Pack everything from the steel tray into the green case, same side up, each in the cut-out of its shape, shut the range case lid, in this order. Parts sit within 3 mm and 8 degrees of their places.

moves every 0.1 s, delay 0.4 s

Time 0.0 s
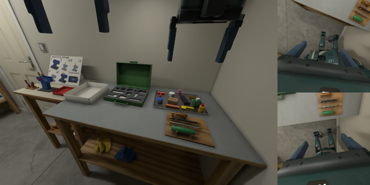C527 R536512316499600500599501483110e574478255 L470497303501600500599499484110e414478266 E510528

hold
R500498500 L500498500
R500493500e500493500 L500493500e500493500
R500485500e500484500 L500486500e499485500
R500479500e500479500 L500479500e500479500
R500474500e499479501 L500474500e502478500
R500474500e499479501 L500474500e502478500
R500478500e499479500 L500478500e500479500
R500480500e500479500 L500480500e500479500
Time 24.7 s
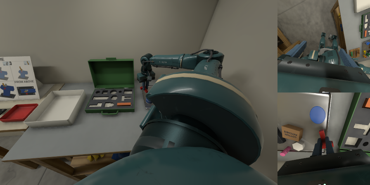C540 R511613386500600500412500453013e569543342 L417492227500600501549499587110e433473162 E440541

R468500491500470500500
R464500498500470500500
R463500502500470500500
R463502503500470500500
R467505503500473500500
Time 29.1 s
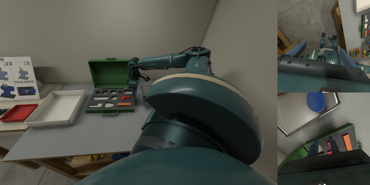C540 R499615380500600500474500403041e565542345 L417492227500600501549499587110e433473162 E440541

R546501518500520499500
R545500520501520499500e513504487
R546500520500520500500
R546501519500520500500
R546501519500519500500
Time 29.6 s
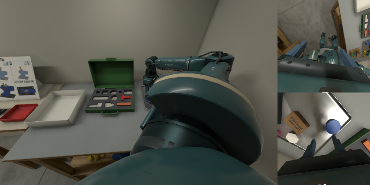C540 R524616387499600500441499420053e577543336 L417492227500600501549499587110e433473162 E440541

R546501519500520499500
R545501519500520499500e501503498
R545501519500520500500e499504501
R545501519501519500500e497503504
R545502519501519499500e494502507
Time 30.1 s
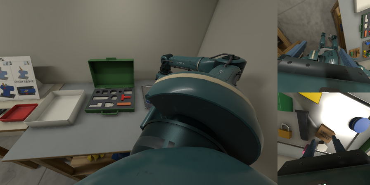C540 R546616396499600500418499443053e581544332 L417492227500600501549499587110e433473162 E440541

R540502517500518500500
R531505513500514500500
R521506509500509499500
R511506505
R504504502501502500500
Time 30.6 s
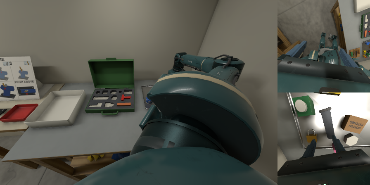C540 R572616406500600500402500479053e579545334 L417492227500600501549499587110e433473162 E440541

hold
R500500500500500500500
hold
hold
R500503499
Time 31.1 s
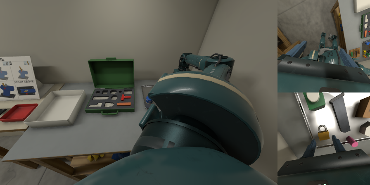C540 R580619409500600500400500491053e576546337 L417492227500600501549499587110e433473162 E440541

R499507499500501500500
R499513499500502500500
R499517499500502500500
R499514499
R500507500
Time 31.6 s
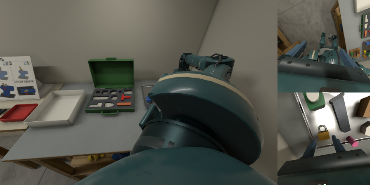C540 R580620409500600500400500491053e576546337 L417492227500600501549499587110e433473162 E440541

hold
R500501500
hold
R500500500500500500475
hold
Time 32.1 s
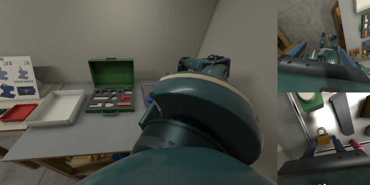C540 R579626409500600500400500493053e574547338 L417492227500600501549499587110e433473162 E440541

hold
hold
hold
hold
hold
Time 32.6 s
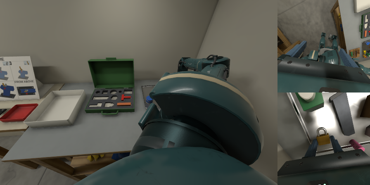C540 R579626409500600500400500493040e574547338 L417492227500600501549499587110e433473162 E440541

hold
R500498499
R499495499
R497487499
R493480498500498500500
R481477493500494500500e512497488
R469479488500489500500e513499488
R458483484500486500500
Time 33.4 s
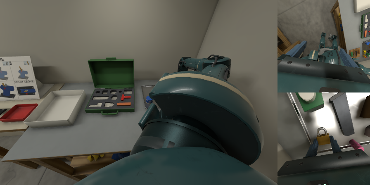C541 R579624408500600500400500493039e575546337 L417492227500600501549499587110e433473162 E440541

R452488482500484500500
R449492481500484500500
R448496480499483501500
R449499480499483501500e496502504
R449499480500483500500
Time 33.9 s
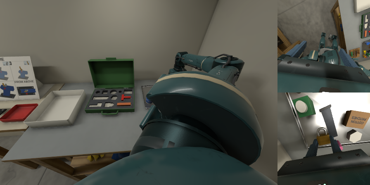C540 R565614403501600500403501477039e581544332 L417492227500600501549499587110e433473162 E440541

R447499480500482500500
R448499480500483500500
R448499480500483501500
R448499480500483501500
R448499480499483500500
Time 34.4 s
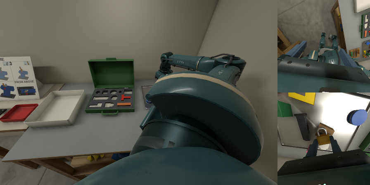C540 R537613393501600500415501448039e579544334 L417492227500600500549500587110e433473161 E440541

R448499481499483500500
R449499481500483500500
R449499480500483500500
R449499480500483500500
R449499480500483501500
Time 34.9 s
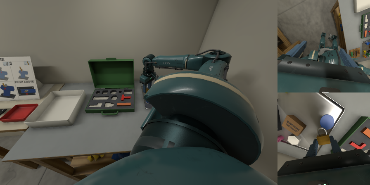C540 R510613383500600500435500424039e568542343 L417492227500600501549499587110e433473161 E440541

R448500480500482501500
R448500480500482500500
R449499481500483500500e455496513 Le500501500
R450499481500484500500e454494510
R452501482500484500500
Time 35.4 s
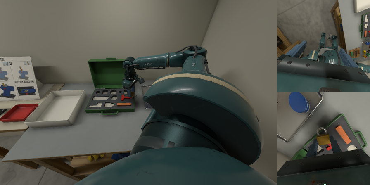C540 R483613373500600500462500408039e550542353 L417492227500600501549499587110e433473161 E440541

R456504483500485500500
R468507488500489501500
R481509493500494501500
R493509497
R498505499
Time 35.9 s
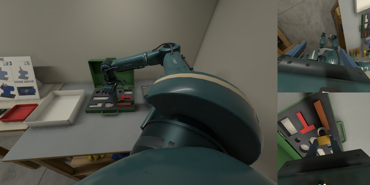C540 R456614363501600500492500400039e526540358 L417492227500600501549499587110e433473162 E440541

R500502500
hold
hold
hold
R500500500500499500500
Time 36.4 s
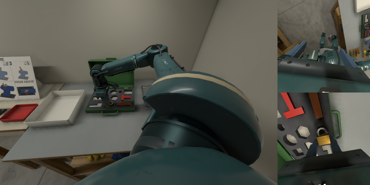C540 R449617361500600500500500400039e521542358 L417492227500600501549499587110e433473161 E440541

R499502501500497500500
R499504501
R499504500
R499505500
R500505500
R500505500
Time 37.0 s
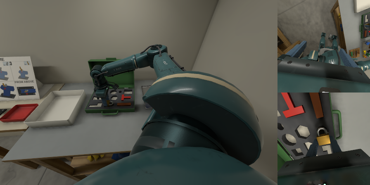C540 R449618361500600500502500400039e520542358 L417492227500600501549499587110e433473161 E440541

R500504500
R500503500
hold
hold
R500501499500499500510
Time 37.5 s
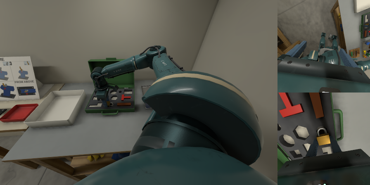C540 R449621361500600500502500400039e519543357 L417492227500600501549499587110e433473161 E440541

R500501499500499500507
hold
hold
hold
hold
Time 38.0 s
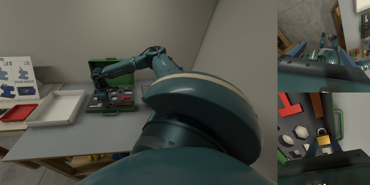C540 R449622361500600500503500400049e519543358 L417492227500600501549499587110e433473161 E440541

R500498500
R501495501500501500500
R504488502500502500500
R510483503500503500500
R522485507500507500500
R535491511500511500500
R546496514500515500500
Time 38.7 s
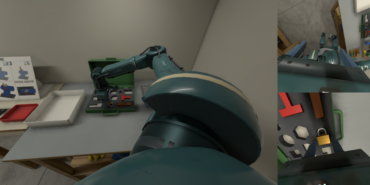C540 R449619361500600500502500400046e520543358 L417492227500600501549499587110e433473161 E440541

R551499515500516500500
R553500516500517500500
R553501516500517499500
R553501516499517499500
R553501516499517500497
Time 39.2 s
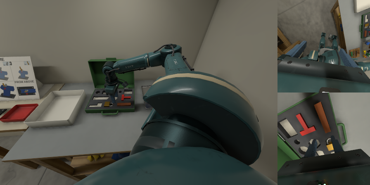C540 R468615367499600500481500402046e540541356 L417492227500600501549499587110e433473161 E440541

R553501516500517500500
R552501516500516500500e536503477
R552501516500516499500e533505476
R552501516500517499500
R552501516500517500500
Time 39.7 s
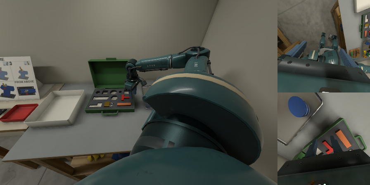C540 R496615375500600500452500412043e563542347 L417492227500600501549499587110e433473161 E440541

R553501516500517500500
R553500516500517500500e521504478
R553501516500517499500
R554501517500517499500
R553501516500517500500
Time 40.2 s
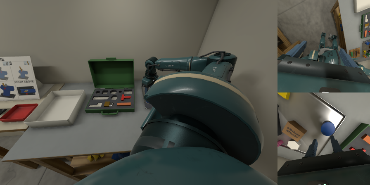C540 R524615383499600500427499431043e578543335 L417492227500600501549499587110e433473162 E440541

R551501516501516500500
R548503514501515499500e506503492
R537505511500512499500
R523507507500508500500
R511505505
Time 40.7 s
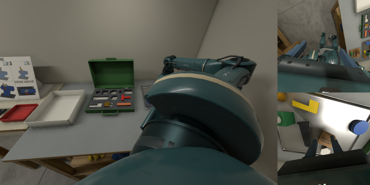C540 R552616391499600500410499457043e585544326 L417492227500600501549499587110e433473161 E440541

R504503502
hold
hold
hold
R500503500
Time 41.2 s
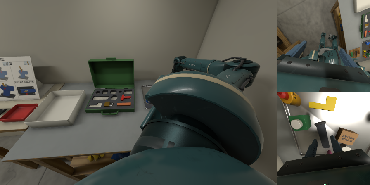C540 R563618394500600500405500468043e586545325 L417492227500600501549499587110e433473162 E440541

R500508499
R500514499
R500518500
R500515500
R499509500
hold
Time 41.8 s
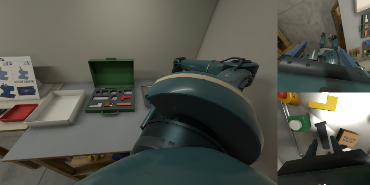C540 R564622394500600500405500468043e586545326 L417492227500600501549499587110e433473162 E440541

R500501500
hold
R501500500500500500476
hold
R500500500
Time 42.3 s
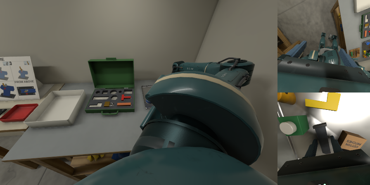C540 R564626394500600500405500468043e585545327 L417492227500600501549499587110e433473162 E440541

hold
hold
hold
hold
hold
R500498500
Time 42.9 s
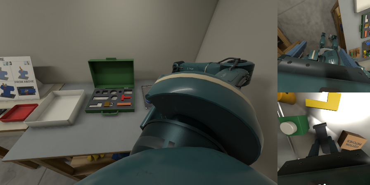C540 R564626394500600500405500468029e585545327 L417492227500600501549499587110e433473162 E440541

R500494500e501502499
R500485500e503501496
R500476500e504498495
R499469499e504495496
R496467499500502500500e504494495
R486473498500506500500e501497499
R473481496500511500500
R459491494499516500500
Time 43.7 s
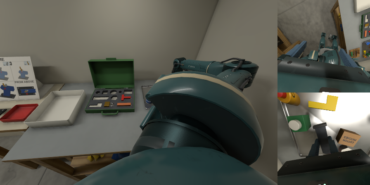C540 R563617394500600500405500468029e586545325 L417492227500600501549499587110e433473161 E440541

R449497493499521500500
R443501493500523500500
R441502492500524501500
R442503491500524501500e479501522
R442502491500524501500e476502523
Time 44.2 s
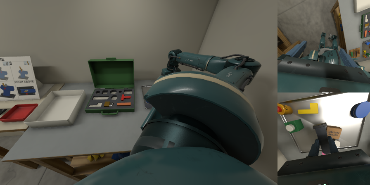C540 R548608392500600500400500490029e584542328 L417492227500600501549499587110e433473162 E440541

R443502492500524501500e473501524
R442502492499524501500
R443502492499524500500
R442502491500524500500
R443502492500524501500
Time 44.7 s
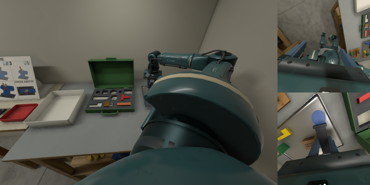C540 R517610388500600500406500533029e573542340 L417492227500600501549499587110e433473162 E440541

R442502492500524501500
R443502492500524500500
R443502492500524500500
R443502492500524501500e451498512
R443502491500524501500e448498509
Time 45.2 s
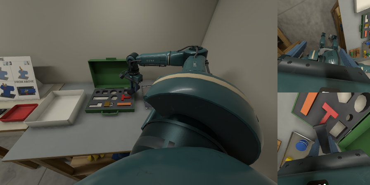C540 R487611384500600500428500569029e552541352 L417492227500600501549499587110e433473162 E440541

R443502492500524501500e448498505
R443503492500524500500
R445502492500523500500
R450504493500521500500
R462507494500516501500
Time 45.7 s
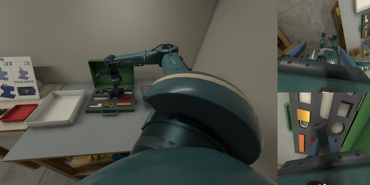C540 R456613380500600500464500593029e525541358 L417492227500600501549499587110e433473161 E440541

R476510496500510501500
R490509499
R497506500500501500500
hold
hold
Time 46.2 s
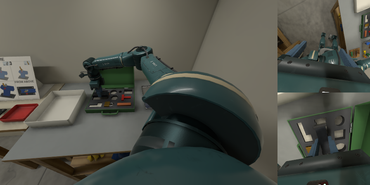C540 R434616377500600500496500600029e503543355 L417492227500600501549499587110e433473162 E440541

hold
R500500501
hold
R500502500
R500504500500501500500
R500505500
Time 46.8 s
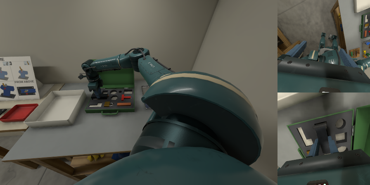C540 R433617377500600500497500600029e501544354 L417492227500600501549499587110e433473162 E440541

R500505500
R500505500
R500505500
R500505500
R500504499
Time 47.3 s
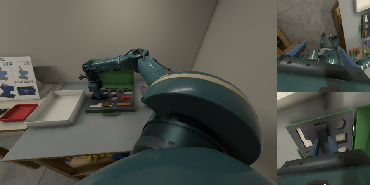C540 R433619377500600500498500600029e501545354 L417492227500600501549499587110e433473161 E440541

hold
R500501500
hold
hold
hold
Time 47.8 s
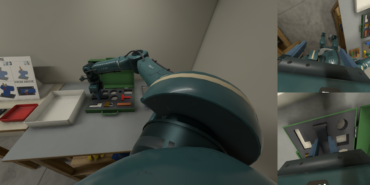C540 R433622377500600500498500600029e501546354 L417492227500600501549499587110e433473162 E440541

hold
R500500500500500501510
R500500500500500501507
hold
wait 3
R500498500
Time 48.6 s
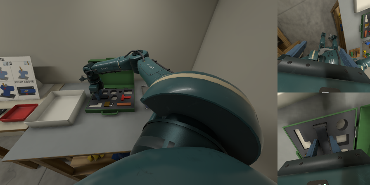C540 R433622377500600500498500600036e501546354 L417492227500600501549499587110e433473162 E440541

R501495500
R504488501500498500500
R509482502500496500500
R523483504500491500500
R537489506500485500508
R548495509500480500500
R555499510500477499510
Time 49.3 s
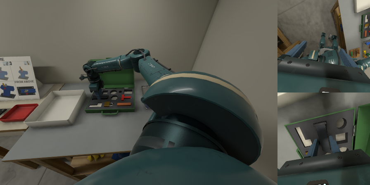C540 R435617377500600500495500600036e504544355 L417492227500600501549499587110e433473162 E440541

R557500510500477499500
R556500510500477500505
R556500510500477500500
R556500510500477500500
R556500510500477499500
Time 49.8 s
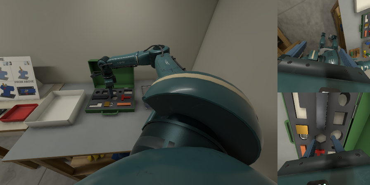C540 R460614381500600500461500592051e528542357 L417492227500600501549499587110e433473162 E440541

R556501510500477499500
R556501511500476499500
R557500514500476500500
R555500518501476500500
R553500522501477500500e524501485
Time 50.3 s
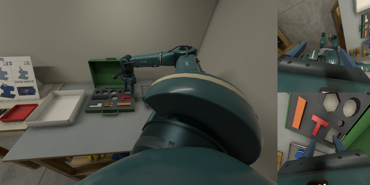C540 R489614386500600500427500568056e553542352 L417492227500600501549499587110e433473162 E440541

R552500525500476499500e518503488
R551500527500476499500e513503491 Le501501502
R548501527500477499500e507500494
R545502526500479500500e503501496
R535504520501483500500
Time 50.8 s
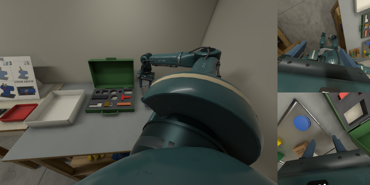C540 R518613396500600500405500531056e568541343 L417491227500600501549499587110e433473162 E440541

R523506513501488500500
R512506507
R504504503500498499500
hold
hold
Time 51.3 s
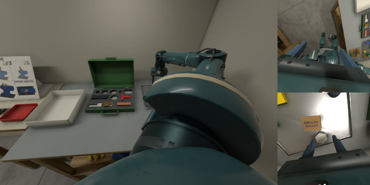C540 R538615407499600500400499499056e570542342 L417492227500600501549499587110e433473162 E440541

hold
R499504500
R499508500
R499515500
R500519500
R500516500
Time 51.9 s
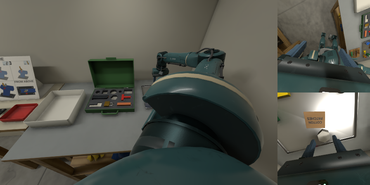C540 R539616408500600500400500497056e569542342 L417492227500600501549499587110e433473162 E440541

R500509500
hold
hold
R500500500500500500479
hold
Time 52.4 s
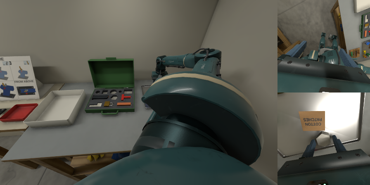C540 R539623408500600500400500497056e567542344 L417492227500600501549499587110e433473162 E440541

hold
hold
hold
hold
hold
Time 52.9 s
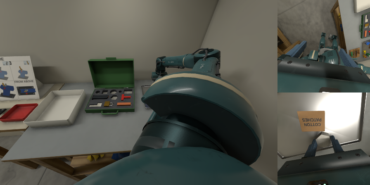C540 R539624408500600500400500497043e567542344 L417492227500600501549499587110e433473162 E440541

R500500500500500500504
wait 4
R500498500
R500495500
R500486500
R500477499
R497472497500498500500
R493472493500495500500
R483480484500489500500
R473489474500482500500e508502493
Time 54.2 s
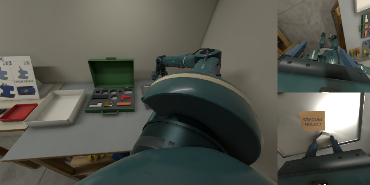C540 R539620408500600500400500497042e569541343 L417492227500600501549499587110e433473162 E440541

R465496467500477500500e506503494
R462499463500475500500
R460501462499474500500
R459501462499473500500
R457501465499473500500
